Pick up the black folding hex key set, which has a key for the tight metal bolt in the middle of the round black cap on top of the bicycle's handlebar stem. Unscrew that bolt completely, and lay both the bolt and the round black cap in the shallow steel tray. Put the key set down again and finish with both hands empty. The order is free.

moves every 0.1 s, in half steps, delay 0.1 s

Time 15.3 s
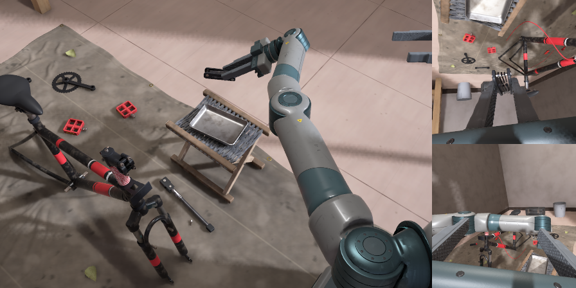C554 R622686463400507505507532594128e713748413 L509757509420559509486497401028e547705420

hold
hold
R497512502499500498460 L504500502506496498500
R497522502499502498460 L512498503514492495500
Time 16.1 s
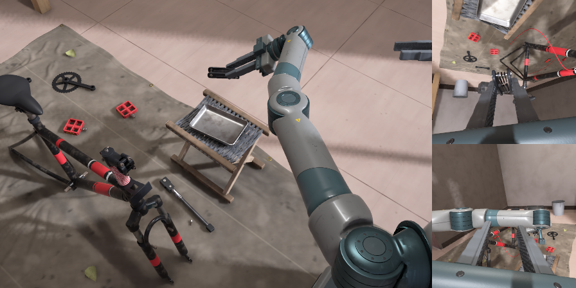C554 R622691464400508506509533594045e714750411 L513756510422562511494511401028e547705420

R496560505496504498500 L539492506537472483500
R496560505 L541492505537472483500
R496562505498504497500 L541494503537470483500
R496562505 L543494501536470482500
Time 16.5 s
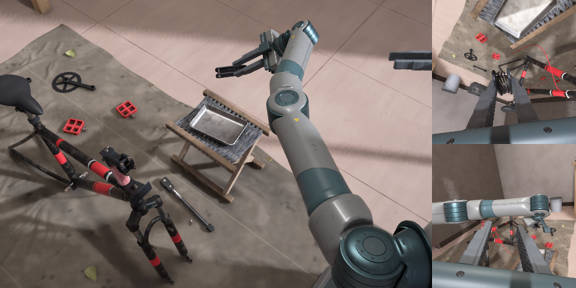C554 R622701465401508508511534593045e715755406 L520754511427567513511531406028e546704420

R495562503498504497500e500528473 L540494498534468483500
R495562503498504497500e497528472 L539494496533468481500
R494562502498504497500 L541494495533466481500
R494560502498504497500 L543494494532466482500
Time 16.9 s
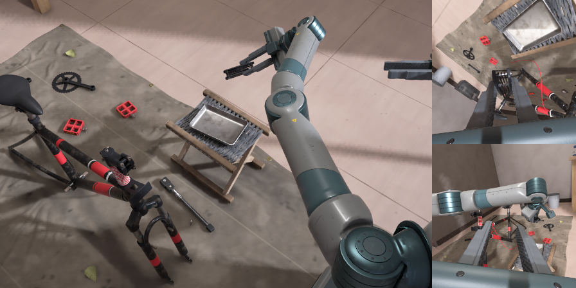C554 R621710465401510510513535593045e715760402 L526753510432571514531546417028e546704420

R491562501498504497500 L541494493532466482500
R491560501498504497500 L540496491530464483500
R488562501498504497500 L540496486530464483500
R488560501498504497500 L538498485529462482500
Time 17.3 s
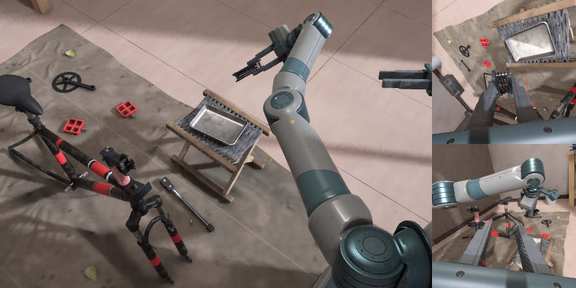C554 R620719465401512512515536592045e714764397 L533751509436576515551555434028e545704420

R486562500497504495500 L540496484527462483500
R484560499 L539496482526460481500
R482560498499504496500 L540496481524460483500
R480558500499504496500e488522477 L538498478524460485500
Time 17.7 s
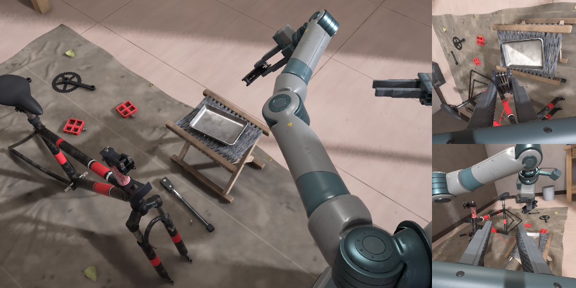C554 R618729465402514514518537591045e714767393 L540750506441580513568558456028e545706420

R477558499499504496500e485522476 L537498476524460485500
R474556499499504496500e484522477 L536498474522458486500
R472554498499504496500 L535498473521456485500
R468552496499504496500 L535498470520456486500e507506500
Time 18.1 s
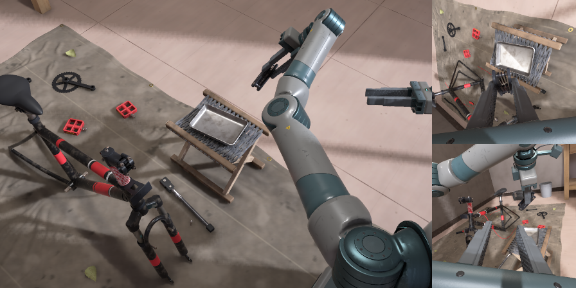C554 R615737465403516516521537591045e712771389 L546749502445583512581556480028e546709419

R465552496498504494500 L534498468518456487500e496494498
R462548495 L532498465519456489500e482474503
R459546495499504496500 L530498463516454488500e474456501
R457542494499504496500 L528498460516452488500e473450504
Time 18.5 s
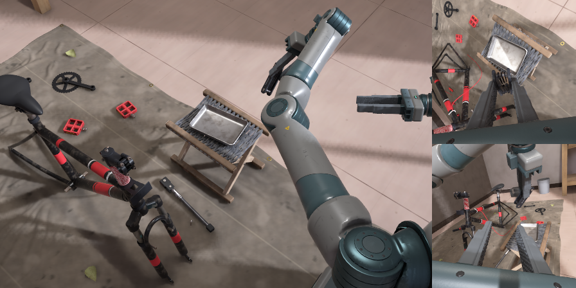C554 R609745464403518517523537590045e709773387 L551749497449585508586551507028e545709419

R454538494499504496500 L528498460515452490500e478448504
R451534493499504496500 L527498459513452491500e478450501
R448530493499502496500 L526498457514452492500e482454503
R447526491499502496500 L525498455513452493500e483456500
